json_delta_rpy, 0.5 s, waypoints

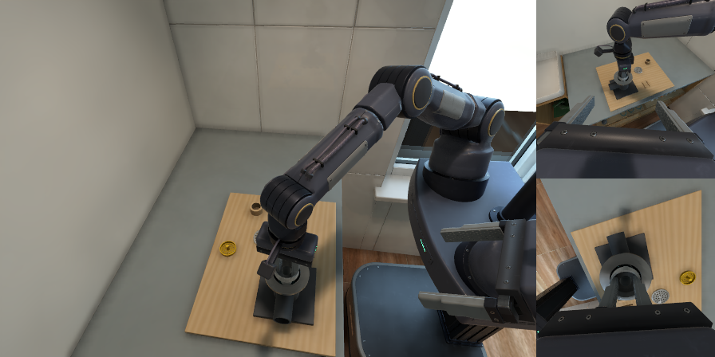R 513 186 138, 0 0 -100, 97 -24 0, 26. L 298 278 355, 66 -33 -68, -49 -87 -5, 110. Camera 499 498 735, 10 -69 -71, -99 -10 -4

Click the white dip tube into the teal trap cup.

{"right": {"position": {"x": -0.2, "y": 0.0, "z": -34.1}, "rotation": {"roll": 0.1, "pitch": -0.1, "yaw": 0.0}, "grip": 0.26}, "left": {"position": {"x": -0.2, "y": -0.1, "z": 0.0}, "rotation": {"roll": 0.1, "pitch": -0.1, "yaw": 0.0}}}
